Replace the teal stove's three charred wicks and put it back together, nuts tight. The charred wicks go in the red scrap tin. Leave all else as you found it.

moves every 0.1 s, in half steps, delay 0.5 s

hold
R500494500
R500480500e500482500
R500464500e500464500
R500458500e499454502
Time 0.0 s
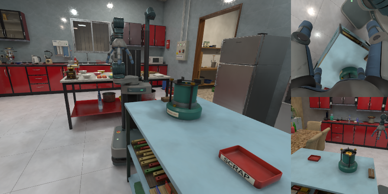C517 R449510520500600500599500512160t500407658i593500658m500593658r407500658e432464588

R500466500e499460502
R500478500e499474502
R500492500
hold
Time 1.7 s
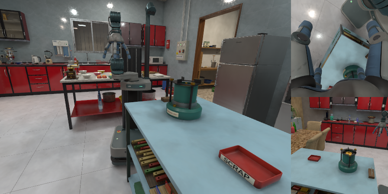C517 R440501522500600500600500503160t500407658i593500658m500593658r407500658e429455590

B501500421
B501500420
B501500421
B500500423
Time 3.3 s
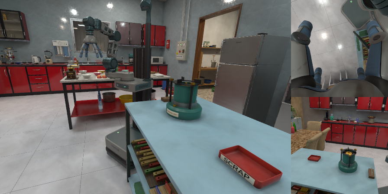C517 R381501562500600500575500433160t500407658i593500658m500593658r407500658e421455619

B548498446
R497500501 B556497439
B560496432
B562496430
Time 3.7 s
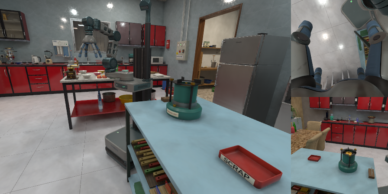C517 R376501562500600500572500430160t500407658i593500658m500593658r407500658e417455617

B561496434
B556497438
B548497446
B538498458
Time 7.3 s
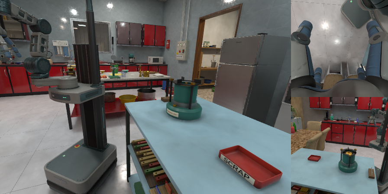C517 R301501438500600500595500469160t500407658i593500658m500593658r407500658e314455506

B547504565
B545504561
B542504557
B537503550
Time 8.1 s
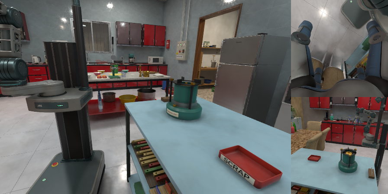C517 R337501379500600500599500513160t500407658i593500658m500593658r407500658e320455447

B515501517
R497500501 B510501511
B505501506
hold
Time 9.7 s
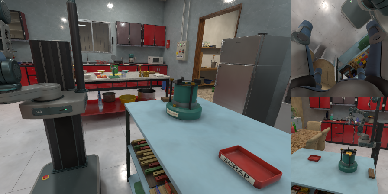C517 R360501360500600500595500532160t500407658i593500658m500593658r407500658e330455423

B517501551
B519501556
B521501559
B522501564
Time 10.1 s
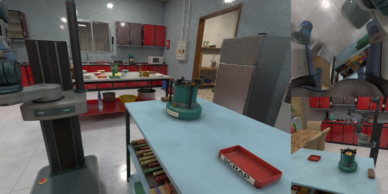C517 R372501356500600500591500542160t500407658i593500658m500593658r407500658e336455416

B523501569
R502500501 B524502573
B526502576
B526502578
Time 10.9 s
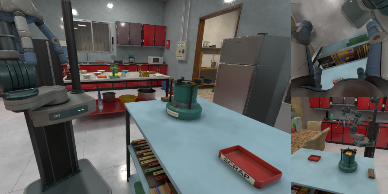C517 R419501355500600500567500574160t500407658i593500658m500593658r407500658e363455395

B528502583
B527503582
B527503581
B526503578
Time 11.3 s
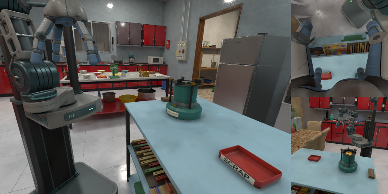C517 R448501364500600500547500588160t500407658i593500658m500593658r407500658e383455389

B525502574
B525502572
B524502570
B522502567
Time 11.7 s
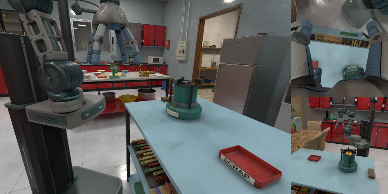C517 R474501380500600500522500597160t500407658i593500658m500593658r407500658e405455387

B521502561
B520502557
B518502552
B516502547
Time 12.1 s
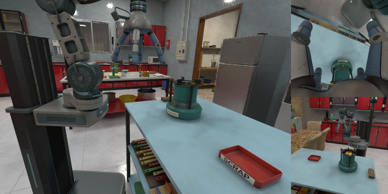C517 R493501399500600500500500600160t500407658i593500658m500593658r407500658e424455391

B514502541
B512501536
R499500497 B510501530
B508501525
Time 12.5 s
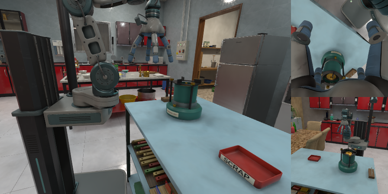C517 R505501418500600500481500598160t500407658i593500658m500593658r407500658e438455397

B506501519
B503501513
hold
hold
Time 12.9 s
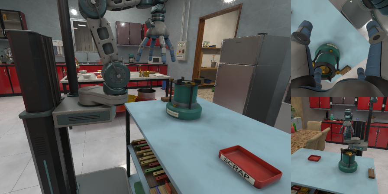C517 R510501430500600500470500595160t500407658i593500658m500593658r407500658e447455402

hold
hold
R504500500500510500500t500509500i491500500m500491500r509500500 B500500500
R511500500500526500500t500512500i488500500m500488500r512500500
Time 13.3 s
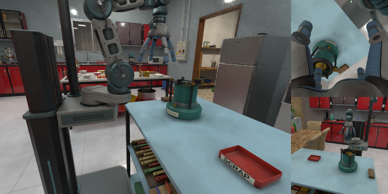C517 R512501434500600500467500594160t500407658i593500658m500593658r407500658e449455403

R521500503500550500500t500511500i489500500m500489500r511500500
R529500504500572500500t500511499i490500499m500490499r510500499
R537500506500590500500t500511500i489500500m500489500r511500500
R542502508500604500500t500511500i489500500m500489500r511500500
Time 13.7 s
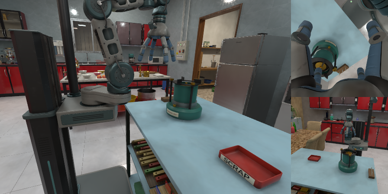C517 R512501434500600500469500595160t500409658i591500658m500591658r409500658e449455403

R544502509500610500500t500512500i489500500m500489500r511500500
R542502508500612500500t500511500i489500500m500489500r511500500
R543504506498612499500t500511500i489500500m500489500r511500500
R543504506498610499500t500512500i489500500m500489500r511500500
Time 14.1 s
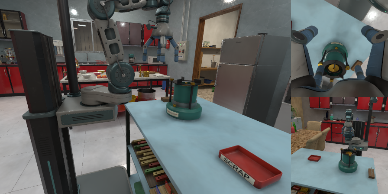C517 R517501435500600500516500599132t500425657i577500658m500577658r423500658e453454408

R544504509500610500500t500512500i489500500m500489500r511500500
R544504509501612498500t500512500i488500500m500488500r512500500
R545504507499612497500t500512500i488500500m500488500r512500500
R543504506498610499500t500512500i488500500m500488500r512500500
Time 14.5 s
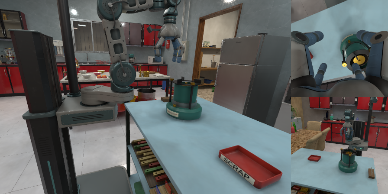C517 R526502436499600500582500557105t500439658i564500658m500564658r436500658e460453416

R544504509500610500500t500513500i487500500m500487500r513500500e539500526
R544504509501612498500t500513500i487500500m500487500r513500500
R542504508501612498500t500506500i487500500m500487500r513500500
R542504508500612500500t500503499i496500499m500496499r504500499
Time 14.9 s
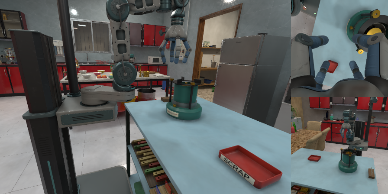C517 R536503438500600500598500480077t500454658i550500658m500550658r450500658e467453424

R544506509498612499500t500512496i483500494m500483494r517500494
R545508507498612499500t500503500i495500500m500495500r505500500
R542512508501610498500t500510496i482500493m500482493r518500493
R542518508501610498500t500496502i503500502m500503502r497500502
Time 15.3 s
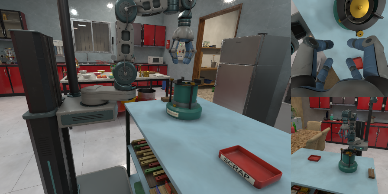C517 R545503440500600500554500416047t500469658i535500658m500535658r465500658e475453430

R544530509498610499500e536508516
R542542508498604499500
R532556506498586499500
R522564505500564500500t500499500
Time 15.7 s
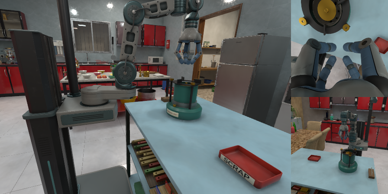C517 R554505442500600500477500403029t500476656i524500655m500524655r476500655e484454436

R512554503501536498500
R504536500501516498500
R500516500
hold
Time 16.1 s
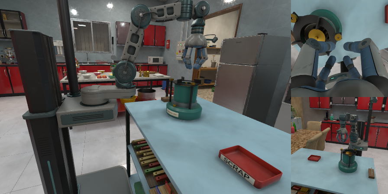C517 R562513443499600500418500442036t500472658i528500657m500528657r472500657e491456440

hold
R500500500
hold
R500506500
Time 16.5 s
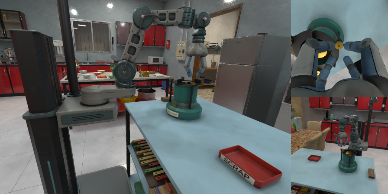C517 R564522444500600500410500457037t500472657i528500657m500528657r472500657e492456441

R500516500
R499530502
R501544503
R502544501
R500532500
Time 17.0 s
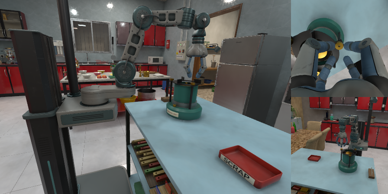C517 R564522444500600500410500457037t500472657i528500657m500528657r472500657e492456441

R500518500
hold
hold
hold
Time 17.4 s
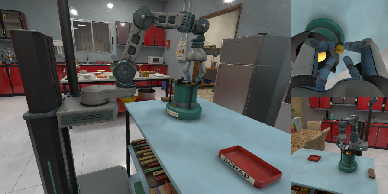C517 R564530444500600500410500457037t500472657i528500657m500528657r472500657e493457442

Rt500505500i496500500m500496500r504500500
hold
Rt500505500i496500500m500496500r504500500
Rt500505500i496500500m500496500r504500500
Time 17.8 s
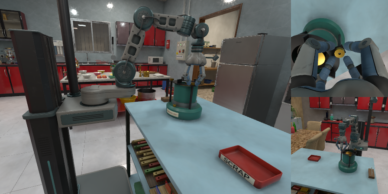C517 R564532444500600500410500457037t500472657i528500657m500528657r472500657e493457442

Rt500505500i496500500m500496500r504500500
Rt500505500i496500500m500496500r504500500
Rt500500499i496500500m500496500r504500500
Rt500502499i499500500m500499500r501500500
Rt500510495i487500494m500487494r513500494
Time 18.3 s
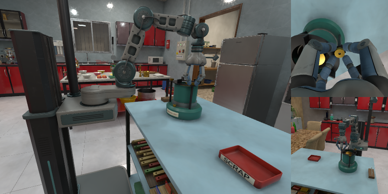C517 R564532444500600500410500457027t500478657i524500657m500524657r476500657e493457442

Rt500519490i475500485m500474485r525500485
Rt500524486i467500478m500466478r533500478
hold
hold
Rm500468479
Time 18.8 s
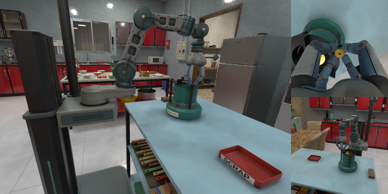C517 R564532444500600500410500457022t500480657i521500657m500521658r479500657e493457442

hold
hold
hold
R498498499
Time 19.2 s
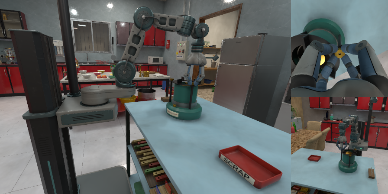C517 R564533444500600500410500457019t500482656i519500656m500520657r481500656e493457442

hold
R498496499
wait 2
R498496499500484500500
R499496497500466500500
R499496497500440500500
R499496497500416500500
R499496497500398500500
R499496497500390500500
R499496497500386500500
R499498497500384500500
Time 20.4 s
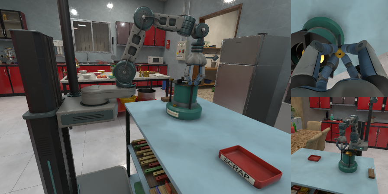C517 R564533444500600500418500443019t500482656i519500656m500520657r481500656e493457441

R500498496502384501500t500522488m500468478
R500496496502384501500
R500498496500384500500
R499498497501384498500
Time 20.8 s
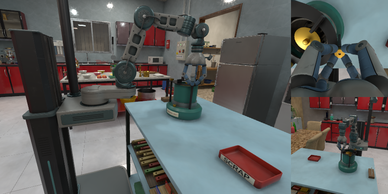C517 R564532444500600500477499403019t500482656i519500656m500520657r481500656e493456438

R501498498500384500500
R502498496500384500500
R501498498500386500500
R501498498500386500500
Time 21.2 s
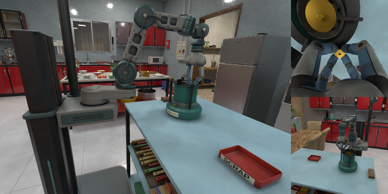C517 R564532444500600500556500417019t500482657i519500656m500519656r481500656e493456435

R501498498500384500500
R501498498500384500500
R501498498500384500500
R500498500500384500500
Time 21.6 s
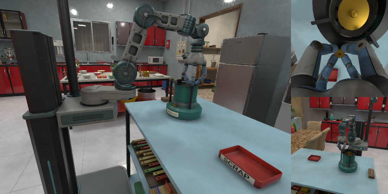C517 R564532444500600500599500486019t500482657i519500656m500519656r481500656e493457432

R500498500500384500500
R500498500500386500500e504506482
R500498500500386500500
R500498500500384500500
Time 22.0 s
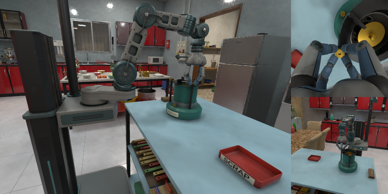C517 R564532444500600500578500563019t500482657i519500656m500519656r481500656e494457429

R500498500500384500500
R500498500500386500500
R500498500500394500500
R498498499500406500500t500516492i476499486m500475485r524499486
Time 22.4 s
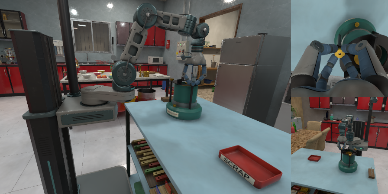C517 R564532444500600500507500600019t500482657i519500656m500520656r481500656e495458426

R498498499500430500500t500506498i491500496m500491496r509500496
R498498499500458500500t500499500i501500500m500501500r499500500
R498498499500494500500t500497500i503500500m500503500r497500500
R498500499500526500500t500495500i505500500m500505500r496500500
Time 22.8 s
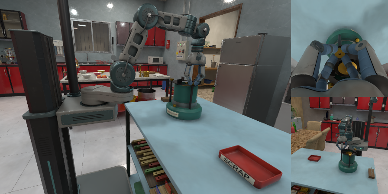C517 R564532444500600500432500573019t500482657i519500656m500520656r481500656e495459424

R500500500500558500500t500494500i506500500m500505500r495500500
R500500500500584500500i504500500r495500500
R500500500500602500500r497500500
R500500500500610500500i501500500
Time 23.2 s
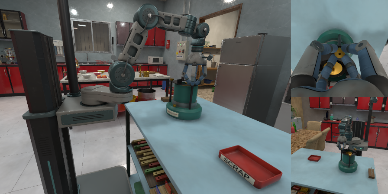C517 R564532444500600500407500538023t500480657i521500657m500521657r479500657e495459424

R500500500500614500500
R502500501500616500500
R500500500500616500500
R500500500500616500500e498498505
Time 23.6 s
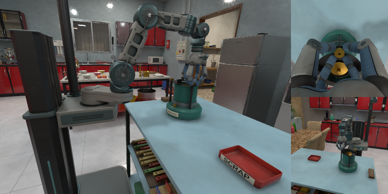C517 R564532444500600500434500575034t500474657i526500657m500526657r474500657e495458425

R500500500500616500500
R500500500500614500500
R500500500500614500500
R500498500500616500500
